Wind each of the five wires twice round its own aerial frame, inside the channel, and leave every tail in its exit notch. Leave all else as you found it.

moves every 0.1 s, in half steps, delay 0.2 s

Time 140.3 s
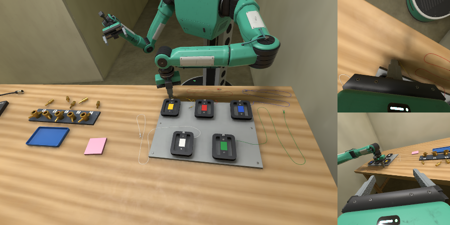C547 R408599492535516407406513467110e434659587 L481644404500600499600500506000e573589396

L502502506501540502500
L502502506502538499500
L502500506502538499500
L501500504501540502500
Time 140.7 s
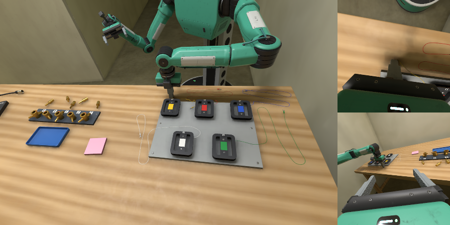C547 R408599492535516407406513467110e434659587 L481644405500600499597500477000e574589395

L502500503501540502500
L502500503501540502500
L502500503501540502500
L502500503500540500500
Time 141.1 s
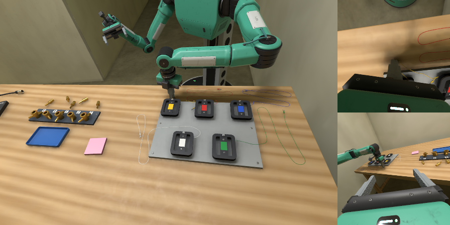C547 R408599492535516407406513467110e434659587 L482645404500600499587500450000e574589395

L502500503500538500500e497494499
L502500503501538502500
L502500503503540501500
L502500503502540499500
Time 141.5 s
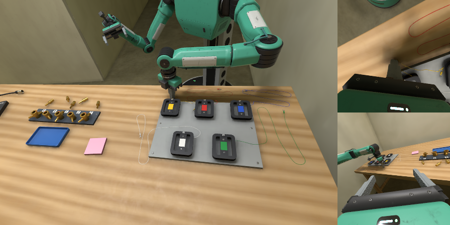C547 R408599492535516407406514467110e434659587 L483645404500600499569499427000e575588395

L503500505500540500500
L505500504501538502500
L503500505501532502500
L502502503500526500500
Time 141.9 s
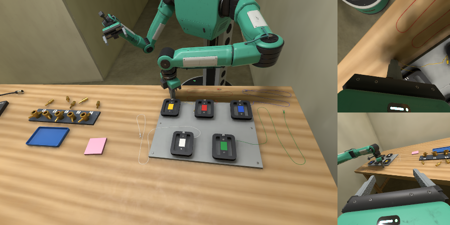C547 R408599492535516407406513467110e433659587 L483645403500600499545499411000e576588395

L502506503500516500500
L502510503503506501509
L501510504
hold
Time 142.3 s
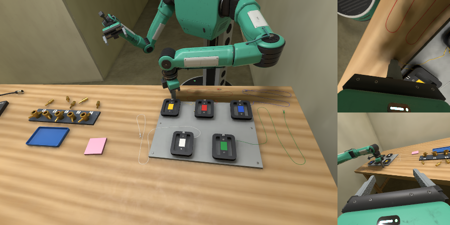C547 R408599492535516407406513467110e433659587 L484646403500600499528499404000e576588395

hold
L501508502500494500500
L501508502500462500500
L501508502500428500500
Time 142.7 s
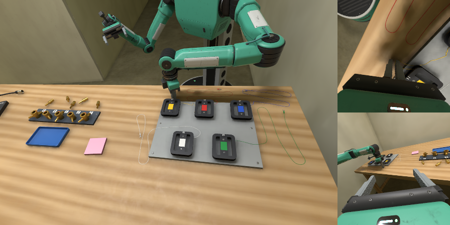C547 R408599492534516407406513467110e433659587 L484646403500600500527500404008e576588395

L500508500500412500500
L501508502500408500500e500500500
L503508501498408501500e500500500
R501498502 L503508501500408500500
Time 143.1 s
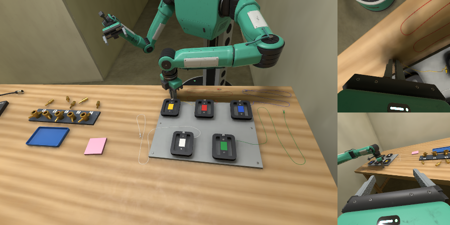C547 R408599492535516407406514467110e433659587 L484646403500600500566500425008e576589395

L503508501500408500500
L501508502500412500500
L494508502500438500500
L486508504500466500500
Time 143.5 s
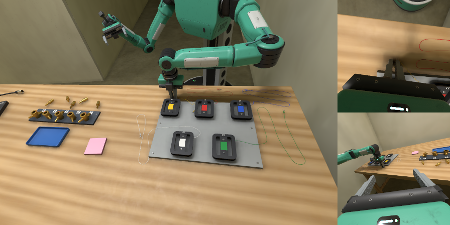C547 R408599492535516407406513467110e433659587 L484646403500600500599500484007e576589395

L480508506498476501500
L473508506500476500500
R500500500 L468508507501474502500
L469508508500474500500
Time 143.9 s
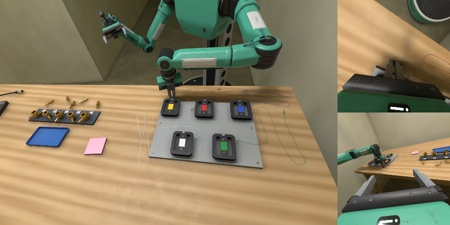C547 R408599492535516407406513467110e433659587 L482646404500600500598500518006e574590396

L469508511498474501500
L467508515499474503500
L462508518502474503500
L455508523503474505500
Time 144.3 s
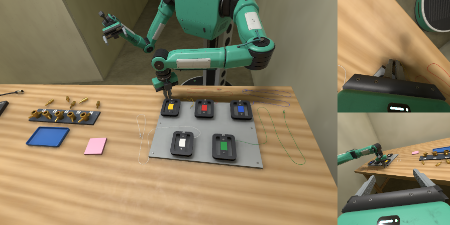C547 R409598492535516408406513467110e433659587 L477646403501600499593500537008e568590396

L452508529503474505500
L452508532503476505500
L453508534504482507500
L459508532506488508500
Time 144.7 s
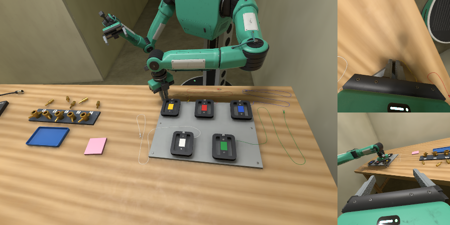C547 R409598491535516408406513467110e434659587 L473646402503600497583499556009e563591397

hold
L479506523507498510491
L486506519
L491506516506500506500
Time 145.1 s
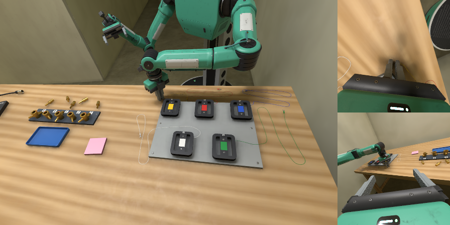C547 R408599492534516407406513468110e433659588 L468646404503600497577499564008e558591398

L499506506
R504498499 L504504502
hold
R501498502 L506504501
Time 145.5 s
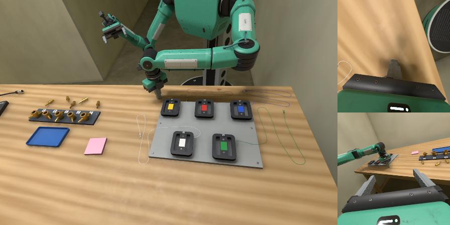C547 R408599492535516407406514467110e433659587 L465646406500600500577500564000e557592398

hold
hold
hold
R501498504 L504504502
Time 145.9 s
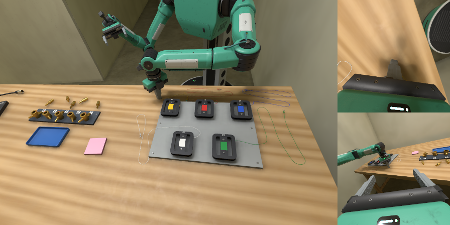C547 R408599492535516408406514467110e433659587 L465646406499600500577500564000e558592398

L504492502499500498514
R501500502 L504468502
L503444501e496468498
R503498501 L503438501
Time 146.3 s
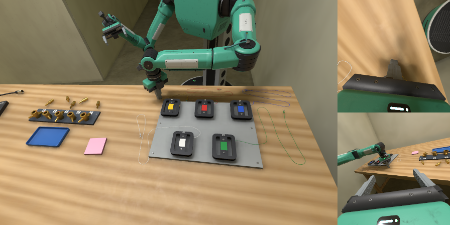C547 R408599492535516407406514467110e433659587 L466645407500600500577500564008e558592398

L503454501
L503478501
L502494499
hold
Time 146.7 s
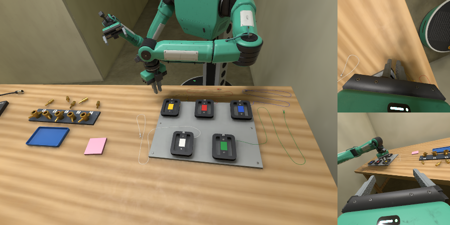C547 R408599492535516407406514467110e433659587 L466634407500600500577500564014e558585398

R501498502
L504496502500522500500
L509492503500562500500
L517490503500588500500
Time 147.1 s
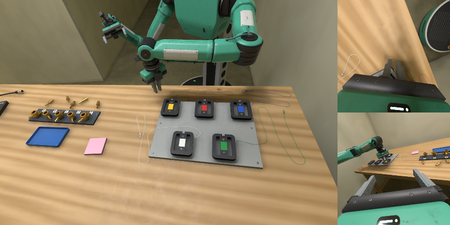C547 R408599492535516407406514467110e433659587 L466634406500600500577500564014e558585398

L524490503500596500500
L526492502500596500500
L528496498500596500500
L528498498500598500500
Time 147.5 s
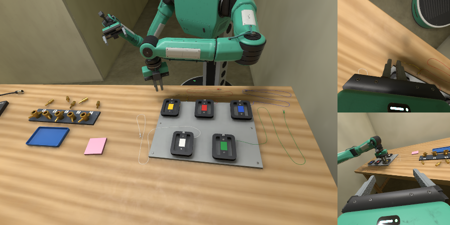C547 R408599492535516407406514467110e433659587 L469632407500600500599500511014e561584397

L528500496500598500500
L526500495500596500500
L523502494500596500500e519492497
L516502494500586500500e513496498
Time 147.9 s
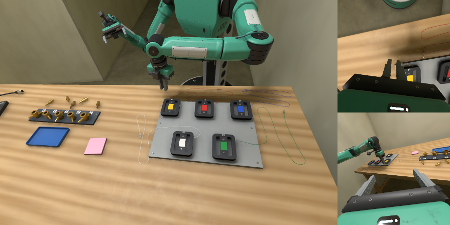C547 R408599492535516407406514467110e433659587 L475632406500600500580500440014e567584396

L509502496500570500500e504500499
L506502498500550500500
L503500498500530500500
L502498499500518500500
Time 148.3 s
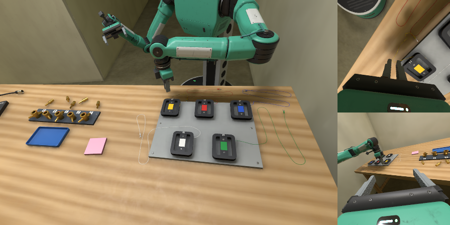C547 R408599492535516407406513467110e433659588 L478632405500600500528500404014e570583395

L503498501500508500500
hold
hold
hold
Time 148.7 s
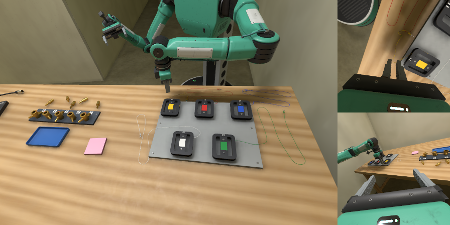C547 R408599492535516407406514467110e433659587 L478633405500600500512500401014e571583395

L503514501500508500500
L503528498500516500500
L503536498500514500500
L502536499498510501500
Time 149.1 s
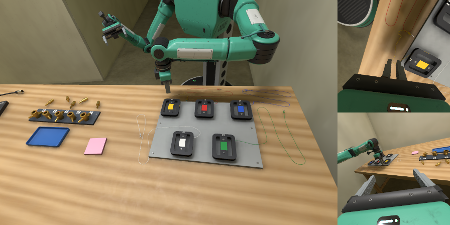C547 R408599492535516407406514467110e433659587 L479635404500600500508500400014e571584395

L503530501
L503522501500502500500
L501518502
L501516502
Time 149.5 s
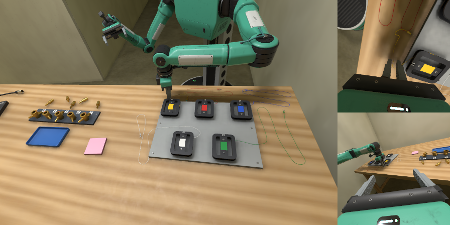C547 R408599492535516407406514467110e433659587 L479642404500600500502500400014e571587396

L501514502
L501512502
L501508502
L501510502500500500486
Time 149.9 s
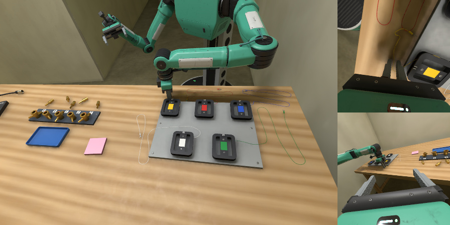C547 R408599492535516407406513467110e433659587 L479646404500600500501500400014e571589396

hold
hold
hold
hold
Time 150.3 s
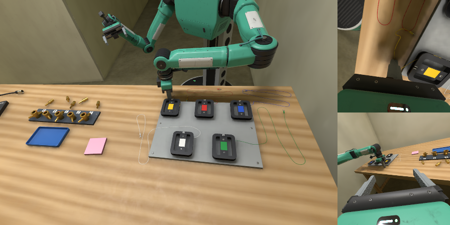C547 R408599492535516407406513467110e433659587 L479646404500600500501500400000e571589396

hold
hold
hold
L501498502500474500500
L501486504500450500500
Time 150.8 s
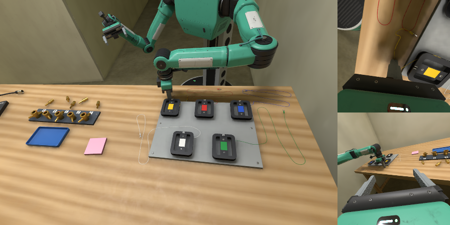C547 R408599492535516407406513467110e433659587 L479646404500600500501500400000e571589396

L497478507498440501500
L496476508498438501500
L493478507500438500500
L489480505500438500500
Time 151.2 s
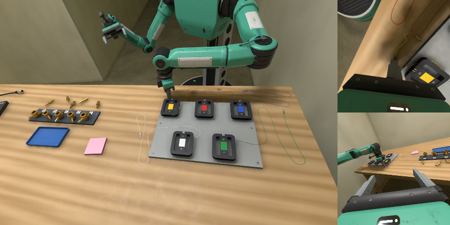C547 R408599492535516407406514467110e433659587 L478644405500600500531500405000e571589396

L486484504500438500500
L484490506501440502500
L484494506500438500500e482494502
L486498504500438500500
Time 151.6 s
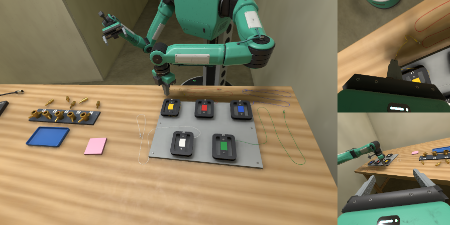C547 R408599492535516407406514467110e433659587 L476640406500600500572500430000e568588396

L485498503498440501500
L483498504498438501500
L485498503500438500500
L487498502500438500500
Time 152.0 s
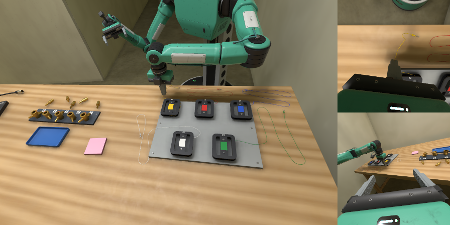C547 R408599492535516407406514467110e433659587 L472639406500600500596500470000e564588396

L489498502500438500500
L491498501500442500500
L496498501500454500500
L500498500500470500500
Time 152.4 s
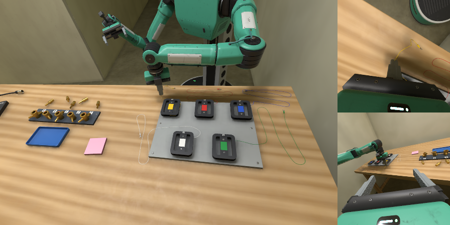C547 R408599492535516407406514467110e433659587 L469639407500600500598500518000e561589397

L500498500501486502500
hold
L501500502498500501500
hold
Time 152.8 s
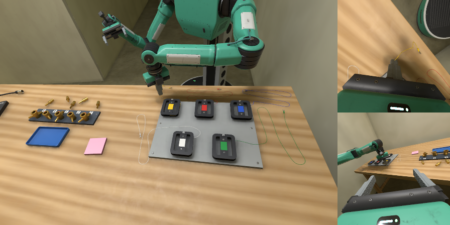C547 R408599492535516407406514467110e433659587 L468639407500600500591500542000e560589397

L503498501500500500500
hold
hold
hold
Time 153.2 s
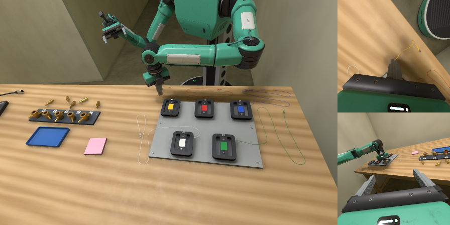C547 R408599492535516407406514467110e433659587 L468639407499600500591501542000e560589397

L498498504
L494498506
L491498508
L491498508
